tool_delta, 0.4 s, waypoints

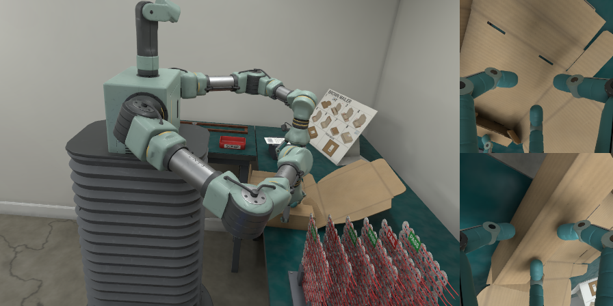R 214 600 928, 3 92 39, 7 -39 92, 56, tips 0 -37 139, 31 18 138, -31 18 138. L 279 549 1175, -5 100 -3, 54 5 84, 49, tips 0 31 135, 29 -16 138, -28 -16 138. Base. Camera 661, 3 41 91, 100 -7 0

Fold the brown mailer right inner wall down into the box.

R500498503500500500501t500500500i501498501m499500500 L409566493501478504496t500500497i497502494m503502494 B500500500
